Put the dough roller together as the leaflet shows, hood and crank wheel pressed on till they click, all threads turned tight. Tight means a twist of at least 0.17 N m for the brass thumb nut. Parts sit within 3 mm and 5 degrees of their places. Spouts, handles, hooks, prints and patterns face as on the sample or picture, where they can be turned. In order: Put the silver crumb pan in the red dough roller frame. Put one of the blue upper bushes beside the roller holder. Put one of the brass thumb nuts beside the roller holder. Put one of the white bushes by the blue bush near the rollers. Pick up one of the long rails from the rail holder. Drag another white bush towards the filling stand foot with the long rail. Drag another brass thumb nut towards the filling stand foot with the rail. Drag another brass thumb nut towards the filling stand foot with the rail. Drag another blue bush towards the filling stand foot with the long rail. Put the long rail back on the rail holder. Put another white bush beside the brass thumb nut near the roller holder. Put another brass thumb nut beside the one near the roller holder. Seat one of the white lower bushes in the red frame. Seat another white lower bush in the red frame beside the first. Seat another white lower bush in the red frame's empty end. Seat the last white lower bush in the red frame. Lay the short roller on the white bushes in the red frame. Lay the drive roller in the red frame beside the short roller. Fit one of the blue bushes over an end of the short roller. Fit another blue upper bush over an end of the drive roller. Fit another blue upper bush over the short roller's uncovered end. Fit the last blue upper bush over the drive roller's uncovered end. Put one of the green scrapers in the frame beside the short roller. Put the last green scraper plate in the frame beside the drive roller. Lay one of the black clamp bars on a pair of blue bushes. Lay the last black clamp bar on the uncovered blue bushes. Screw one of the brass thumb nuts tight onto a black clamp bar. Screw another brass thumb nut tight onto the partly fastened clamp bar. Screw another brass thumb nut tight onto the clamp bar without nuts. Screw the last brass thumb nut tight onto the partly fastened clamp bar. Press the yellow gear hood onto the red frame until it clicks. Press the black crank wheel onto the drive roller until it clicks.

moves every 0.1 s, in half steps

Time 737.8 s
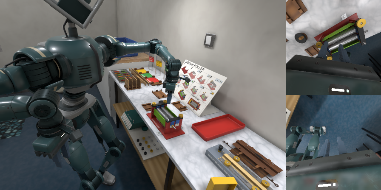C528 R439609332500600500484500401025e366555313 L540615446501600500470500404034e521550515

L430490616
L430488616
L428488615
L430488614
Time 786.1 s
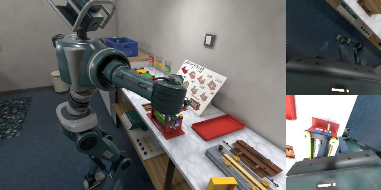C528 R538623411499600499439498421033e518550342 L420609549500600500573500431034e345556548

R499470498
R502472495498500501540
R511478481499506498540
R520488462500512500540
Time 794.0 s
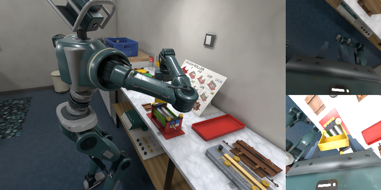C528 R531602448500600500600500508085e541570375 L420609549500600500573500431034e345556548

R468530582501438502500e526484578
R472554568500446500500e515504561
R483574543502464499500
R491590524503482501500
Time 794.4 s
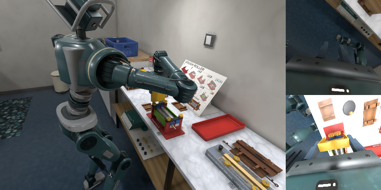C528 R526610462501600500592499540086e545569390 L419609549500600500573500431034e345556548

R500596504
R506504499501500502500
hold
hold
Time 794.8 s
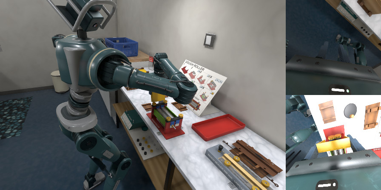C528 R526611462500600501591500542085e544571391 L420609548500600500572500431034e345556548

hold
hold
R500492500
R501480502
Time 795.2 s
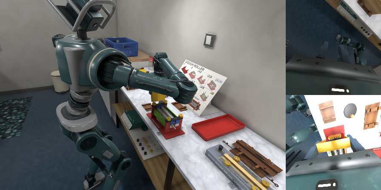C528 R526610463500600501591500541085e544571391 L420609548500600500572500431034e345556548

R508470503501494502500
R520468500503484505500
R545476488505468511500
R566486476505452515500
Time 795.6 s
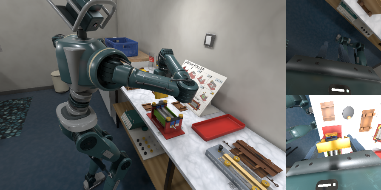C528 R533605461494600502583504556085e545568389 L420609549500600500572500431034e345556548

R582492468508440518500
R588492467510436517500
R585494469512438516500
R576496473511444515500
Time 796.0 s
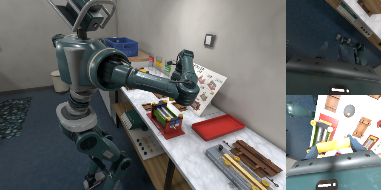C528 R550603454479598503550508586085e543567382 L420609548500600500573500431034e345556548

R560498478512456512500
R547502482511466508500
R547516482511466508500
R551532481509464509500
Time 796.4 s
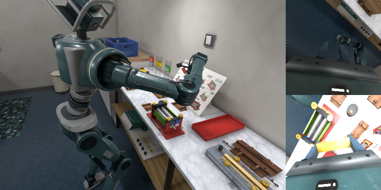C528 R561605450470595504524503597085e543568383 L420609548500600500573500431034e344556548

R543558484508470507500
R529580491507478506500
R515590495504488503500
R505584497
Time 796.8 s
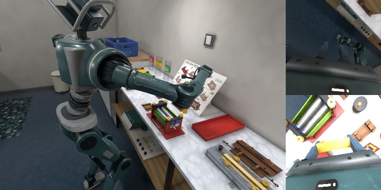C528 R566622448465594503511501599085e543572385 L420609548500600500573500431034e344556548

R500564500
R500540500
R500518500
R500506500
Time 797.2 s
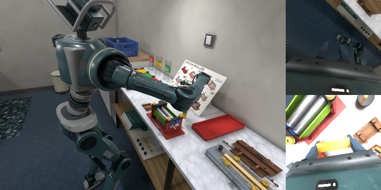C528 R566629448465594503511501599085e542576385 L420609549500600500573500431034e345556548

hold
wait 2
R501506502
R499516503
R499528503
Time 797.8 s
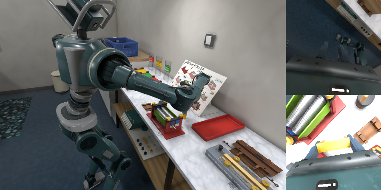C528 R566631449465594503511501599085e542576385 L420609549500600500573500431034e345556548

R500534504
R499528503500498500500
R499518503
R500514500
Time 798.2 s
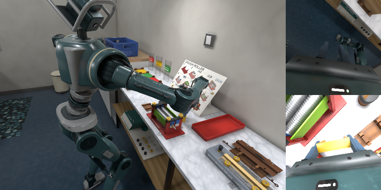C528 R566636449465594503510501600085e542578387 L420609549500600500572500431034e345556548

R500512500
R502508499
hold
hold
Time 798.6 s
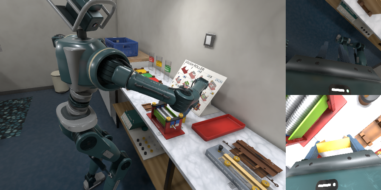C528 R566638449465594502510501599085e542579387 L419609549500600500573500431034e345556548

R500504500501500497517
hold
hold
hold
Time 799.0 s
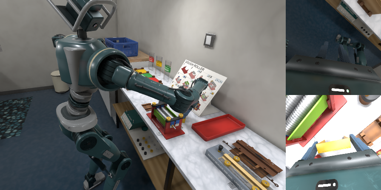C528 R566638449466594503510501600102e542579387 L420609548500600500573500431034e345556548

hold
hold
R502494499
R506482499
R513464499
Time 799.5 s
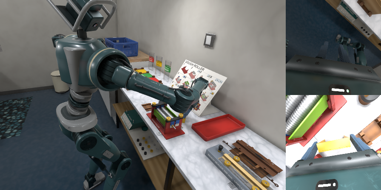C528 R567637449466594503510500600102e542578387 L420609548500600500573500431034e345556548

R521446497
R522430499
R515422499
R507428501498508501500
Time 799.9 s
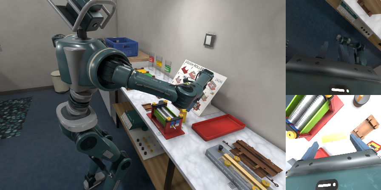C528 R571623449466594503510500599102e543573388 L420609549500600500573500431034e345556548

R502444499493524499500
R498464501488542499500
R498478501484556499500e501482488
R498488501483564497500e499486485
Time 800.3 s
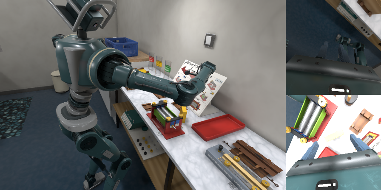C528 R571614449468595505537508593102e544570386 L420609548500600500573500431034e345556548

R498496501480566496500
R498500501481566498500
R498500501483568497500
R497500499482568495500
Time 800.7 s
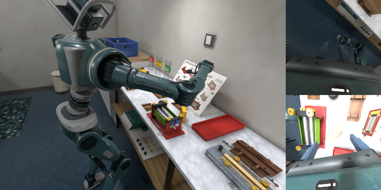C528 R570613449474596506576516563102e543569383 L420609549500600500572500431034e345556548

R497500499483568497500
R498502501483568497500
R498502501484568499500
R499500498486568498500
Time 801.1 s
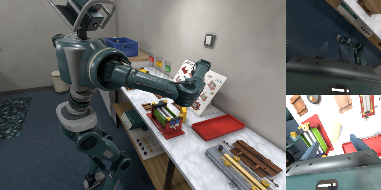C528 R570614449480598505597519517102e543568382 L420609549500600500573500431034e345556548

R499500498488568497500
R498500501488568497500
R496502502488570497500
R498502501489570496500
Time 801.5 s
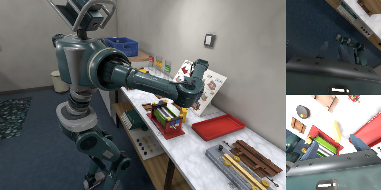C528 R570614449486599505593515467102e543568381 L420609549500600500573500431034e345556548

R497500499490570498500
R497500499492568497500
R500500500492568497500
R500500500494570496500
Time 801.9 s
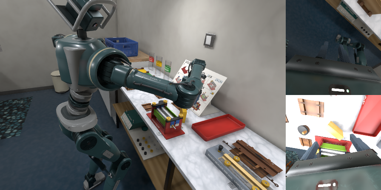C528 R569614449491600504566509425102e542568379 L420609549500600500573500431034e345556548

R498500501493570494500
R497504499493570494500
R497508499494568496500
R499520498494566496500
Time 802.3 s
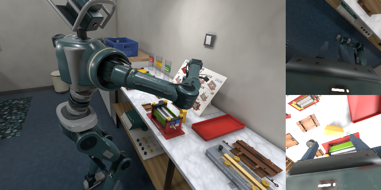C528 R569615449497600503521503402102e542569378 L420609549500600500573500431034e345556548

R498532501494558496500
R498538501496542497500
R500534500497522499500
R499524498
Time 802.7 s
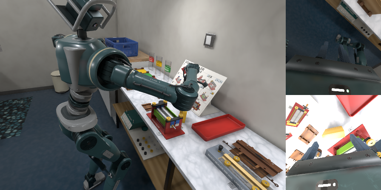C528 R569621449500600500490500400102e542571379 L420609549500600500572500431034e345556548

R500512500
hold
hold
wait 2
R502508499
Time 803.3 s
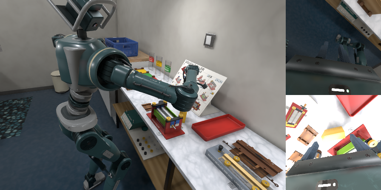C528 R569623449500600500490500400102e541572379 L420609549500600500573500431034e345556548

R504518498500502500500
R504530498
R503536501500502500500
R503538501
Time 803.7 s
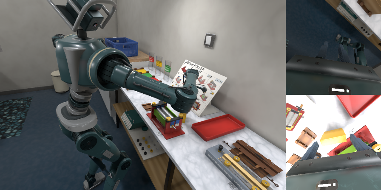C528 R569629449500600500489500401102e541574379 L420609548500600500573500431034e345556548

R502534499
R500530500
R498522501
R498512501
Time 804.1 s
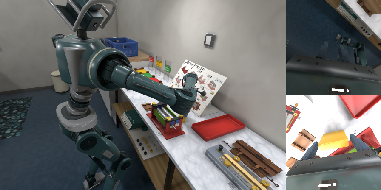C528 R569635449500600500489500401102e541576380 L420609549500600500573500431034e345556548

hold
hold
R502500499502500499460
R502500499502500499460
R500500500500500500460
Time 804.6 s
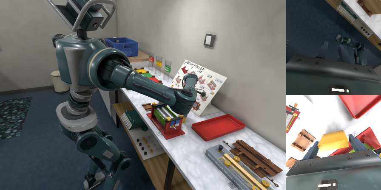C528 R570635448500600500489500401090e540576379 L420609549500600500573500431034e345556548

R498500501500500500460
R500500500500500500490
R500500500500500500490
R500500500500500500490
hold
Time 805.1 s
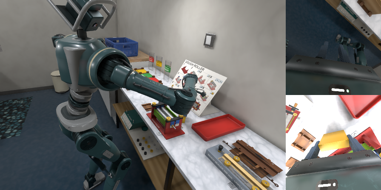C528 R569635448500600500489500401085e540576379 L420609548500600500573500431034e345556548

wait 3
R500488500
R500474500
R500458500
R500446500
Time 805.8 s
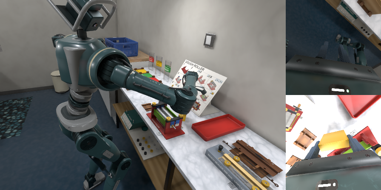C528 R569630448500600500489500401085e541574379 L420609549500600500573500431034e345556548

R500426500
R498410501498498501500e508466503
R490400502498486501500e509462505
R481402507500472500500
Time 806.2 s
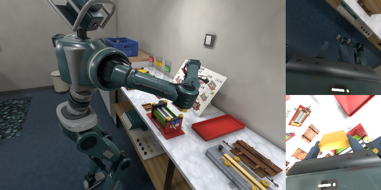C528 R569613449500600500492500400085e542568379 L420609549500600500573500431034e345555548

R467426513500454500500
R458456518500442500500 L500500500
R458480518500440500500
R461492516500444500500
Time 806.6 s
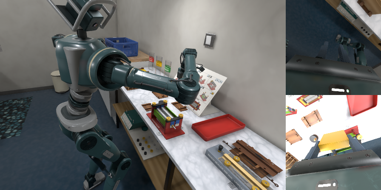C528 R561601452500600500530500405085e543565381 L420609549500600500572500431034e345555548

R461498516500446500500
R461500516500444500500
R458502518500438500500
R452502520500434500500
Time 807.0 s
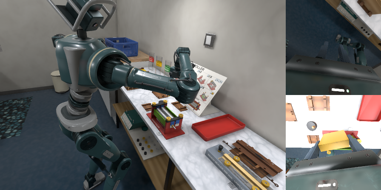C528 R553601456500600500566500425085e544565383 L420609549500600500572500431034e345555548

R450502521500432500500
R450502521500430500500
R452502520500432500500e505494520
R454502519500434500500e506482517
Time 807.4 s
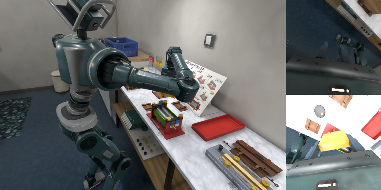C528 R542602460500600500594500467085e545566388 L420609548500600500573500431034e345556548

R461502516500444500500e504486514
R465502514500450500500e503494516
R463506515500448500500e503498521
R458510515500442500500e503502521
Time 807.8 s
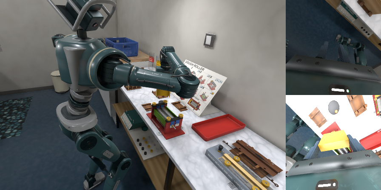C528 R534602463500600500600500507085e546564391 L420609548500600500573500431034e345556548

R459514512500446500500e501512517
R467520509501456502500e500514513
R476538500501472502500
R483558492500484500500
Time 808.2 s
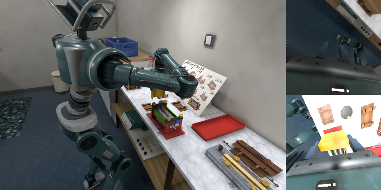C528 R527607465500600500592500538085e545566394 L420609549500600500572500431034e345556548

R493564486500492500500
R500560482
R503548483
R506532489
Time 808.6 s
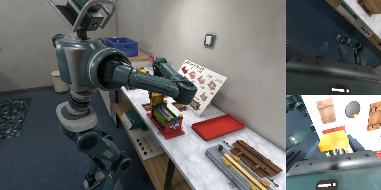C528 R526620462500600500591500542085e544571389 L420609548500600500572500431034e345556548

R504514494
hold
hold
R500500500
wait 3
R500508500
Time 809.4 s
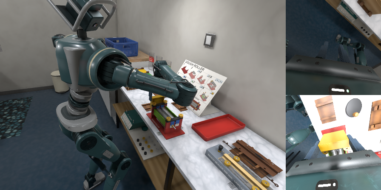C528 R527622461500600500591500541085e544572388 L420609549500600500573500431034e344556548

R500516500498500501500
R501526497496502502500
R502530495
R505530491
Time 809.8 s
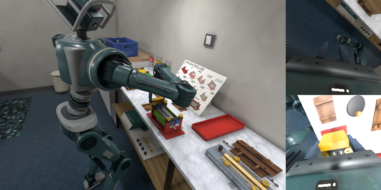C528 R527627461499600498591502541085e543574388 L420609549500600500573500431034e344556548

R506524489
R506520493
R501516497
hold
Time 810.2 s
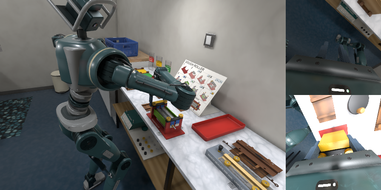C528 R528631459499600498591502541085e543575386 L420609549500600500573500431034e344556548

R500502500
hold
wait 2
R500502500
R500506500
